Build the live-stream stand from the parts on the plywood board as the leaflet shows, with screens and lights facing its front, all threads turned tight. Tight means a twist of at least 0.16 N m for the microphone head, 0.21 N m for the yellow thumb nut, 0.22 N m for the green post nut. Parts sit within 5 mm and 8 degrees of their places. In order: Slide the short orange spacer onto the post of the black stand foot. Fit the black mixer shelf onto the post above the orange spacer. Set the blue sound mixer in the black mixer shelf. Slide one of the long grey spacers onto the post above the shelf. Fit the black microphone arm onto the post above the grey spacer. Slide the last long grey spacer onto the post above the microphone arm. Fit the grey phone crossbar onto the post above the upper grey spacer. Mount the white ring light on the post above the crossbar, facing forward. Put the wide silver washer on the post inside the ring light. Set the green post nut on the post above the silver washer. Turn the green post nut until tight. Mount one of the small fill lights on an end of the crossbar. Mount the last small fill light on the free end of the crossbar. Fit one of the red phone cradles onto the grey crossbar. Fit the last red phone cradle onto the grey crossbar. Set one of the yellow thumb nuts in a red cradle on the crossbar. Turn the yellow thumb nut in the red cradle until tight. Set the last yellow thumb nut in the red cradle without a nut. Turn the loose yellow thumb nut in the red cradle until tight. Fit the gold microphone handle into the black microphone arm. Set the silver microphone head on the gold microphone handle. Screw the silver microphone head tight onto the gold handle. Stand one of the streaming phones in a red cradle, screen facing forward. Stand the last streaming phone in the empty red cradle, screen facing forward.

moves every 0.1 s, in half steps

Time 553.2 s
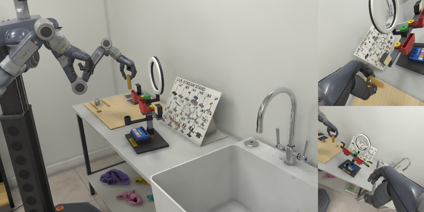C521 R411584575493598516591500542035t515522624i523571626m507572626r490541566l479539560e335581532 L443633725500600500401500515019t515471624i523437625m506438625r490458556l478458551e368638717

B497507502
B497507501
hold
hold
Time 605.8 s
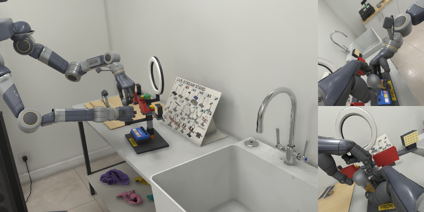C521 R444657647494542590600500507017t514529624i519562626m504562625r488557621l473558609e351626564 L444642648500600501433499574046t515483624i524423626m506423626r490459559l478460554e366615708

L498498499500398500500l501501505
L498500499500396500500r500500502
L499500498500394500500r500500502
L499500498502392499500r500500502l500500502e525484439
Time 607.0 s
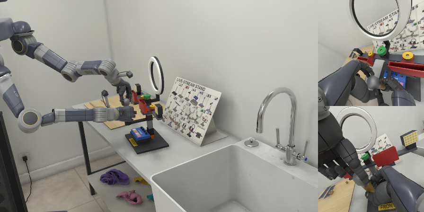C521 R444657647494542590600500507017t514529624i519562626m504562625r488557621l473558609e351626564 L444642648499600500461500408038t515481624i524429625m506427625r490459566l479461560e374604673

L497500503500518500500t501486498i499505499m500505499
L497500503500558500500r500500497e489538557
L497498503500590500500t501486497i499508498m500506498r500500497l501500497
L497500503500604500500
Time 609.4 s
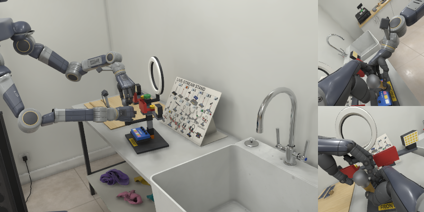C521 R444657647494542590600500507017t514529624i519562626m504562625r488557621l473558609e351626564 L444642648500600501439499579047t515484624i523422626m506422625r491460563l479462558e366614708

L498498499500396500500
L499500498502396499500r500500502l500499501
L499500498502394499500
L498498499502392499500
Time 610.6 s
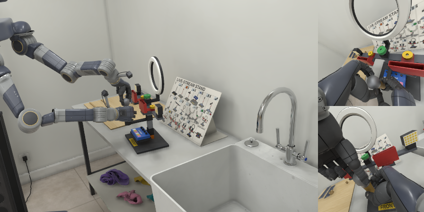C521 R444657647494542590600500507017t514529624i519562626m504562625r487557621l473558609e351626564 L444642648500600500461500408038t515480624i523429626m506427625r491460566l479461559e373605672

L497498503500510500500l501500497
L499498502500546500500t501494499i500503499m500502500
Rm500491496r500499500 L499500502500582500500t501491498i499507498m500504499r500500497l501499497e481552574
L497500503500600500500t500489498i499507499
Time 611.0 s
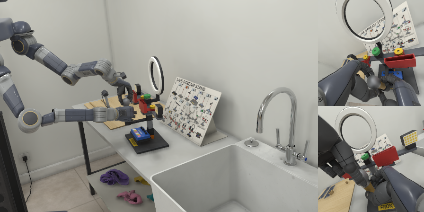C521 R444657647494542591600500507017t514530624i519562626m503562625r487557621l473558609e351626564 L444642648500600500434500425035t515479624i524429625m506430625r490460562l479461556e371611680

L497498503498608501500t500487498m500504499r500500497l500500498
L497498503498610501500t500486497i499508499m500504499r500499497l500500498
L498498501500610500500t500486497m500505499l500500498e473522574
L498498499499612498500t500488497r500499497l500499498
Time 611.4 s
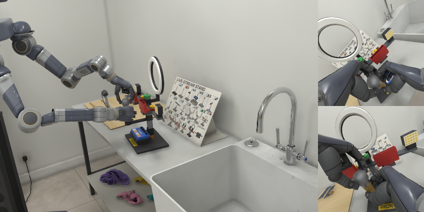C521 R444657647494542590600500507017t514529624i519562626m503562625r487557621l473558609e351626564 L443642648499600501400499498034t515478624i524429626m506430625r490459559l479460553e364619697

L498498501498612499500t500489498m500504499l500499498
L498498501498608501500t499490498i500507498r500499498
L499498502498606501500t500492499i500506499m500503499
L498498501498606501500t500497500i500502500m500501500r500499500
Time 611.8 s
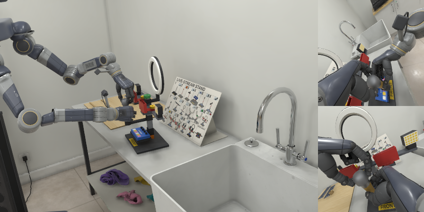C521 R444657647494542590600500507017t514529624i519561626m503562625r487557621l473558609e351626564 L443642648500600502431499572034t515478624i524429626m506429625r490458556l478459552e365616706

L498498501498604501500t501500500i499499500m500499500r500501501l500500501
L498496501496572501500t500502500i499498500m500498500
Lt500503500i500497500m500497500
L496498501500472500500t500504500i500496500m500496500
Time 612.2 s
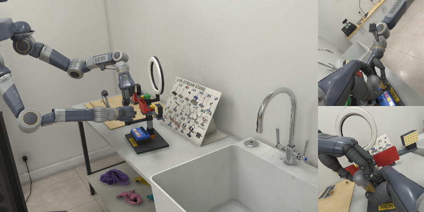C521 R444657647494542590600500507017t514529624i519561626m503562625r487557621l473558609e351626564 L444642648500600500475500597039t516480624i523426626m506427625r490459557l478459552e372608705

L496500501500424500500t500504500i500495500m500495500r500500502l501501502
L496500501500400500500i500497500r500502503l501501504
L498498499500396500500m500498500r500501506
L499498496499396498500l500500503e483524482
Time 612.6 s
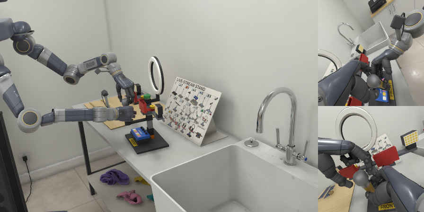C521 R444657647494542590600500507017t514529624i519562626m503562625r487557621l473558609e351626564 L443642648499600500420499561047t515484624i523422626m506422625r490461561l479460556e364618706

L499498496502396499500l500500503
L499500498502394499500r500500502l500500502
L500500500502390499500r500500502
L498500501502390499500l500500501
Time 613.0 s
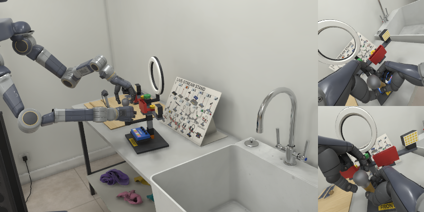C521 R444657647494542590600500507017t514529624i519562626m503562625r487557621l473558609e351626564 L444642648499600500401499484047t515484624i524422626m506422625r490460565l478460558e365619696

L498498501502390499500e538458419
L498498499502392501500t500495500i500506500m500505500r500499501l501501501
L498496501502396501500
Rt502532486m501492497r500499500 L498498499502414501500i500506500m500505500
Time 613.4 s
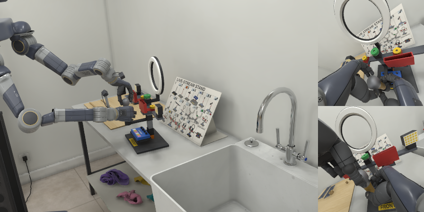C521 R444657647494542590600500507017t514530624i519562626m502562625r487557621l473558609e351626564 L444642648500600500444499417040t515482625i524426626m506426625r490460566l479461559e372609678

L496498499502454499500t500499500i500502500m500501500
Lt500495499i500503499m500501499r500500499l500500499
Lt501490498i500505499m500503499r500500497l500500498
Lt501486497i499506498m500505498l500500497
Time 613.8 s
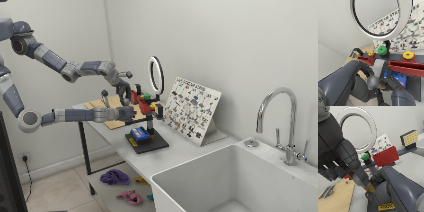C521 R444657647494542590600500507017t513529624i519562626m503562625r487557622l473558609e351626564 L444642648500600500462500408036t515479624i524429625m506428625r490460565l479461559e373604672

L499498502500516500500r500500497
L500498500500558500500t501486497i499509498m500506499r500500497l501499497
L501500502498592501500r500500497e477556583
L497500503498606501500m500505499r500500497l501499498
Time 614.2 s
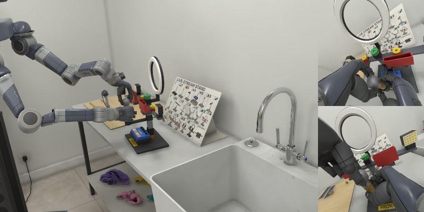C521 R444657647494542591600500507017t514530624i518562626m503562625r487557622l473558609e351626564 L444642647499600500430500429033t515478624i524430625m506430624r490460561l479460555e370612682

L497500503500610500500i499508499r500500497l500500498
L496500501500610500500
L498500501498610501500r500499497l500500498e475518573
L498500501498610501500
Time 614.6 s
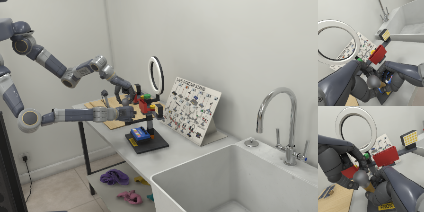C521 R444657647494542590600500507017t513529624i518562626m503562625r486557622l473558609e351626564 L444642648499600501400499504033t516478624i524430626m506430625r491460558l479460553e364619699

L498500501498610499500
L498498501498608499500t500487498r499499499l500499499
L499498502498606501500t500491498i499506498m500503499
L499500502498606501500t500497500i500502500m500501500r500499500l500500501
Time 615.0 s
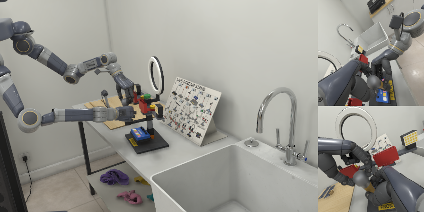C521 R444657647494542590600500507017t513529624i518561626m503562625r486557622l473558609e351626564 L443642648500600501435499576034t516478624i524429626m506430625r490458557l479459552e366615707

L498498501498598501500t500501500i500499500m500499500r501501500l500501501
L498498499498558501500t500502500i500498500m500498500
L498498499498510501500t500503500i500497500m500497500
L498498501500456500500t500505500i500495500m500495500r500500501
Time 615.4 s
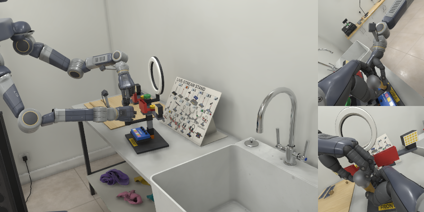C521 R444657647494542590600500507017t513529624i518562626m503562625r487557622l473558609e351626564 L444642648501600500473500596038t516480624i524427626m506427625r491459557l478460552e372609705

L497500503500414500500t499504500i500495500r499500503l500500503
L496500501498398501500r499501504
L498498501500396500500r499501507e475530492
L499498498500396500500m500499500r500500505l500500502
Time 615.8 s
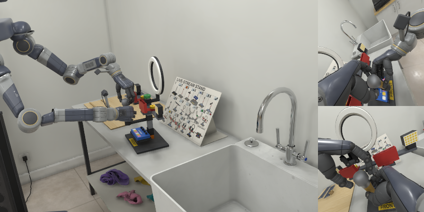C521 R444657647494542590600500507017t513529624i518562626m503562625r486558622l473558609e351626564 L443642648500600500417499555046t515484624i524422626m506423625r490460561l478460555e364618706

L499498496500396500500
L499500498502394499500r500500502l500500502
L500500500502390499500r500500502
L498498501502390501500l500500502e537466423
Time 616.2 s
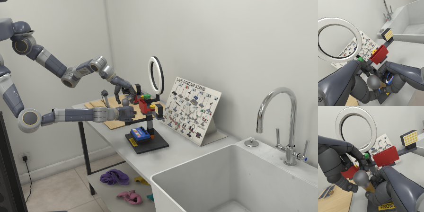C521 R444657647494542590600500507017t513529624i518562626m503562625r486557622l473558609e351626564 L444642648500600499402500478047t515484624i524422626m506423625r490460565l478460557e365618695

L498498499502390501500t500498500i500503499m500502500l501501502
L499498498502392499500t500495500i500506499m500504500
L498498499502398501500i500505500
L496498499502426501500t500496500i500504500m500504500
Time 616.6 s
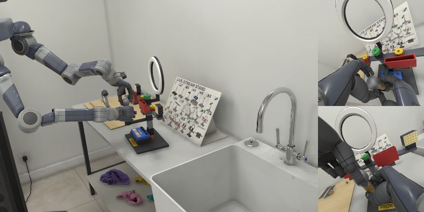C521 R444657647494542590600500507017t513530624i518562626m503562625r486557622l473558609e351626564 L444642648500600499449499414040t515482624i524427625m506426625r490460566l479461559e373607676

Lt500501500i500500501m500501500
Lt501497500i500501500r500500499
L497498505t501491498i500502499m500502499r500500497l500499498
L497498503500528500500t501484497i499507498m500506498l501500497
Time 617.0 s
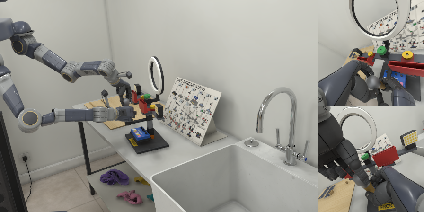C521 R444657647494542590600500507017t513530624i518562626m503562625r486557622l473558609e351626564 L444642648500600500461500408037t515480624i524428625m506427625r490460565l479461559e373604672

L499500502500570500500m500506499r500500497l501500497e485544564
L499500502500596500500i499507499r500500497l501500498
L497498503500606500500m500505499r500500497l500500498
L497500503498610501500r500500497l500500498
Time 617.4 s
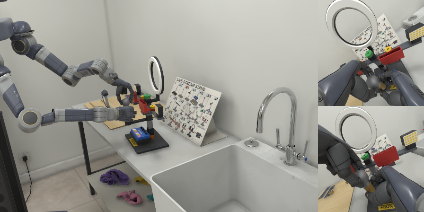C521 R444657647494542590600500507017t513529624i518562626m503562625r486557622l473558609e351626564 L444642648500600501413500450034t516478624i523429625m506429625r490460562l479461556e368615688

L497500503498610501500r500500497l500500498e472528580
L499500502500610500500l500499498
L498498501499608498500r500499497l500499498
L498498501498606499500
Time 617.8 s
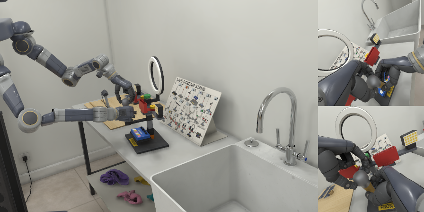C521 R444657647494542590600500507017t513529624i518562626m503562625r486557622l473558609e351626564 L443642648500600501405499530034t516478624i523429625m506429624r490460559l479460553e363619703

L499498502498606501500
L501498502498606501500t500492499i500504500m500503500
L501498502498606501500t500499500i500501500m500501500r500500501
L500498500498592499500t500501500i500499500m500499500
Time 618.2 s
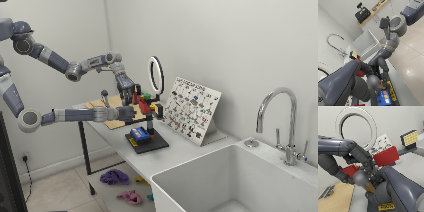C521 R444657647494542590600500507017t513529624i518562626m503562625r487557622l473558609e351626564 L444642648500600501455499589035t516478624i524428625m506429625r491459557l479460552e369611707

L498498499498552499500t499503500i500498500m500498500
L498498499498516501500t499504500i500496500m500496500
hold
Lm500497500r500500501l500500501
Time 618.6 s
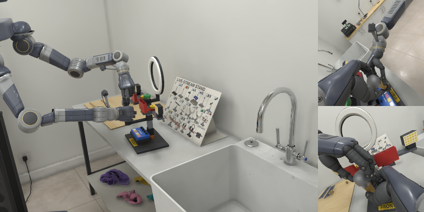C521 R444657647494542590600500507017t513529624i518562626m503562625r486557622l473558609e351626564 L444642648501600500477500597042t516482624i524425625m506425625r491459558l479460552e372607705

Lt500502500i500498500m500498500r500501503l500501504
L498498501500498500500r500502503l500501503
L498500501500464500500t499501500m500499500r499500505
L496502499500422500500l500500502
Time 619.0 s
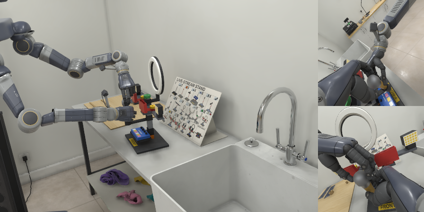C521 R444657647494542590600500507017t513529624i518562626m503562625r487557622l473558609e351626564 L444642648500600500466500594045t516483624i524423625m506423625r490461562l478461555e371610706

L494500500500402500500r500499503e453556496
L496498501500396500500r500500502
L499498498500394500500r500500502l500500502
L501498498502392499500
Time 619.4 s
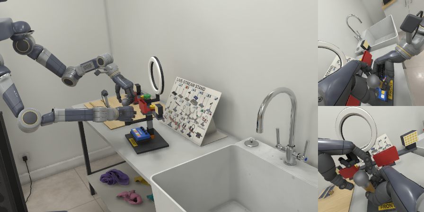C521 R444657647494542590600500507017t513529624i518562626m503562625r486557622l473558609e351626564 L443642648499600500410500543046t515484624i524423625m506423625r490460565l478461557e362620704

L499500498502390499500
L498500499502390499500l501500501
L500498500502390499500
L500498500502390499500t500499500i500501500e540456420
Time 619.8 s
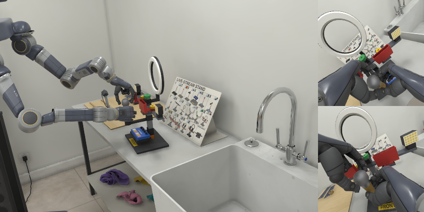C521 R444657647494542590600500507017t513529624i518562626m503562625r486557622l473558609e351626564 L444642648500600499407500462046t515484624i524423625m506423625r490460566l479461559e365618690

L498498499502392501500t500495500i500505500m500504500
L498498501502396501500
L496498499501418502500t500495500i500505500m500504500
L496498499500460500500t501500500i500501500m500499500
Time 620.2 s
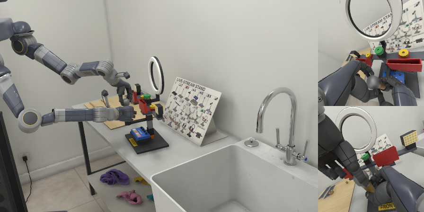C521 R444657647494542590600500507017t513530624i518562626m503562625r486557622l473558609e351626564 L444642648500600500457499410038t514480624i524428625m506427625r490460566l479461559e372606673

Lt501496500i500501500m500501500r500500499
L497498503500502500500t501491498i500504499m500503499r500500497l500500498
L497498503500520500500t501486497i499506498m500506498
L499500502500552500500i499506499r500500497l501500497
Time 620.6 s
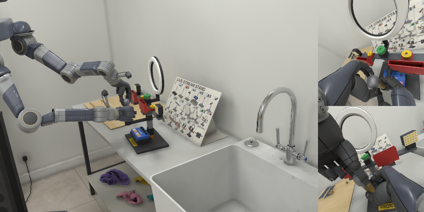C521 R444657647494542590600500507017t513530624i518562626m503562625r486557622l473558609e351626564 L443642647500600500456500410034t515478624i524428625m506428624r490460564l479461558e372607673

L499498502500578500500t501487498i499508499m500506499r500500497
L497498503500590500500l501499498e476546577
L497498503500592500500t500493499i500504499m500503500r500500499l500500499
L499500502500592500500t500499500i500500499m500500499r500500501l500500501
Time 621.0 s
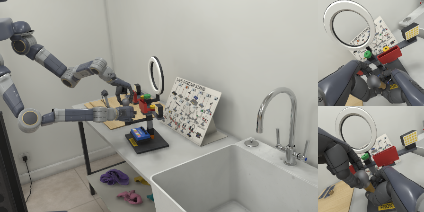C521 R444657647494542590600500507017t513529624i518562626m503562625r486557622l473558609e351626564 L443642648499600500411500454034t516478624i524429625m506429625r490460561l479460555e367617688

L498498501499576498500t499501499i500498499m500498499r500500502
L498498501499538498500t499502500i500497500m500497500
Lt499503499i500496500m500496500
Lt500503500
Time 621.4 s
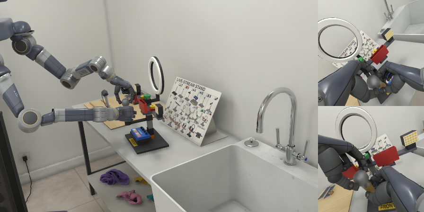C521 R444657647494542590600500507017t513529624i518562626m503562625r486557622l473558609e351626564 L443642648500600501401500487039t516480624i524425625m506426624r490460563l479460557e364620695

Lt500502500
Lt500502500r500500501l500500501
L498500501498496501500m500499501r500500502l500500502
L498500501500466500500i500499501m500498501
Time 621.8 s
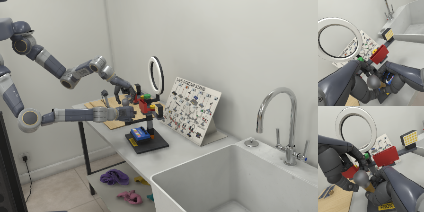C521 R444657647494542590600500507017t513529624i518562626m503562625r486557622l473558609e351626564 L443642648500600500401500486044t515483624i524424625m506424624r490460564l479460558e364620695

L498500501500430500500t500501501r500500502
L499498498500412500500l500500501e534462437
L499498498500408500500t500497500i500504500m500503500
L500496500502408499500t500495500i500506500m500505500
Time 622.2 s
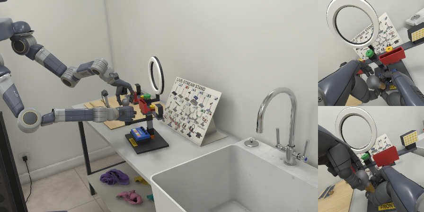C521 R444657647494542590600500507017t513529624i518562626m503562625r486557622l473558609e351626564 L444643648500600500427499432045t515483625i524423626m506423625r490460566l478460559e369613682

L498498501502412499500t500495500i500506500
L496498501500444500500t500496500i500506500m500505500
Lt500501500m500505500
L497498505500500500500t500496499i500503499m500501499
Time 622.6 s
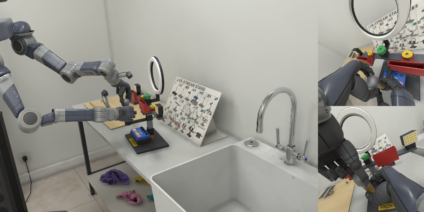C521 R444657647494542590600500507017t513529624i518562626m503562625r486557622l473558609e351626564 L444643647500600500461500408036t515480625i524429626m506429625r490460566l478460559e373605671

L497498503500508500500t501485497i499508498m500505498r500499498l501500499
L499498502500538500500t502473493i498512497m500509497r500500497l501500497
L499498502500570500500t502471491i498514496m500511496
L497498503500556500500t502471491i498516496m500512496r500500497
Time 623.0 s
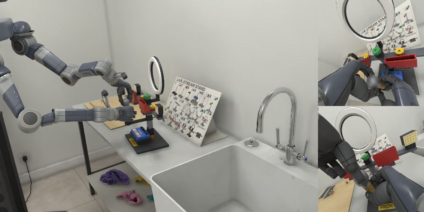C521 R444657647494542590600500507017t513529624i518562626m503562625r487557622l473558609e351626564 L444643647499600500437500422032t516477624i524430626m506430625r490460563l479460557e370611678

L497498503500522500500r500500497l500500498
Lm500513496l500500498
Lt502473492m500512496r500500497l500500498
L498498501499504498500t501476493i498515496m500511497r500500497l500499498
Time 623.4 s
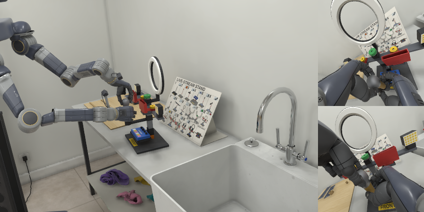C521 R444657647494542590600500507017t513529624i518562626m503562625r486557622l473558609e351626564 L443642647499600500430500429032t516477624i524430626m506430625r490460560l479460555e369613680

L499498502499538498500t501477494i498513497m500510497l500499498e492516538
Rt503532487r500498499 L497498505500574500500t501479495m500509498r500499498l500499498
L497498505500558500500t500480495i498512497m500508498l500499498
L497498503500524500500t498481495i499512497m500507498r499499499
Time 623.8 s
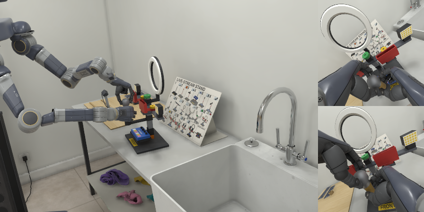C521 R444657647494542590600500507017t514529624i518561625m503562624r486557621l473558609e351626564 L443642648500600501409500458032t519478624i524430626m506431625r491460558l478459552e366617689

Lt496482496i499511498m500506498r499499499l500499499
Lt496483496i499511497
Lr500499499
Lt495483496m500505498r500499499
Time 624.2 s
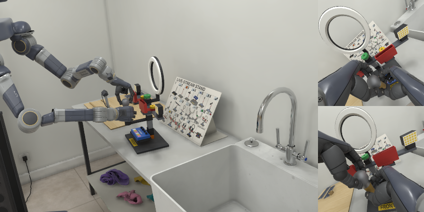C521 R444657647494542590600500507017t514529624i518561625m503561624r486556621l473558609e351626564 L443642648499600501408500460033t518478625i524430626m506431625r490459557l478458551e366617690

L498498501499510498500r500498499
L498498501499528498500t495482495
L499498502500532500500t496481495m500507498
L499498502500520500500t496479494i499512497
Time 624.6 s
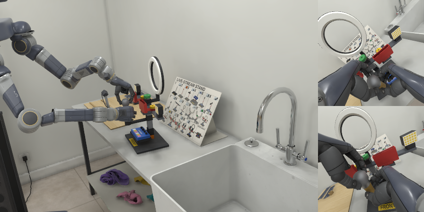C521 R444657647494542590600500506017t515528624i518561625m503561624r486556621l473558609e351626564 L443642648500600501404500474033t518478624i524430626m506431625r490457556l478458551e365619692

Lt495478494i499513497m500508497
Rt500534486i502478491r500500501
hold
Ri500480492 L498498501500510500500
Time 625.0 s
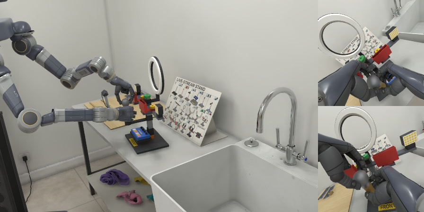C521 R444657647494542590600500506017t515528624i526560625m503561624r487556621l473558609e351626564 L443642647500600501403500476032t518478624i524430626m506431625r490457556l478458551e364619693

Rt501534486i495487496m501493498r500499500 L499500502500528500500
L499500504499532498500
Ri496484494 L499500504499518498500t494479494
hold
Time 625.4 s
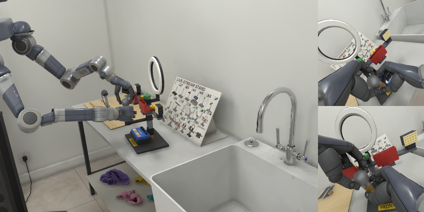C521 R444657647494543590600500506017t515529624i524561626m503561624r486556621l473558609e351626564 L444642648500600501400500493032t518478624i524430626m506431625r490457556l478458551e363620695

hold
Ri497482493 L498498501500522500500
L499498502500538500500
L497498503500528500500t493479494
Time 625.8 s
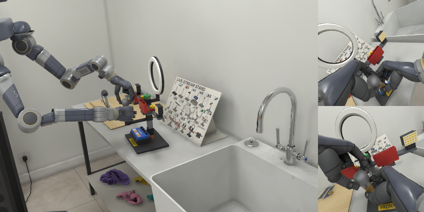C521 R444657647494543590600500506017t515529624i523560626m503561624r487557621l473558609e351626564 L444642647500600501400500506032t517478624i524430626m506431625r490457556l478458551e362621697

hold
hold
L499500502499522498500
L499500502499538498500
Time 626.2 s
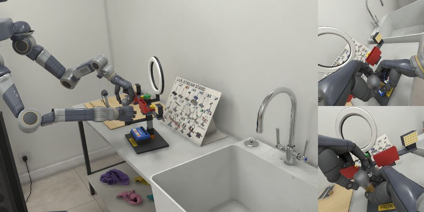C521 R444657647494543590600499506017t515529624i522560626m503561624r487557621l473558609e351626564 L443642647500600501401500517032t517477624i524430626m506431625r490457556l478458551e362621699

L499498504500528500500
Lt492479494
Rt500534486i498482493
hold
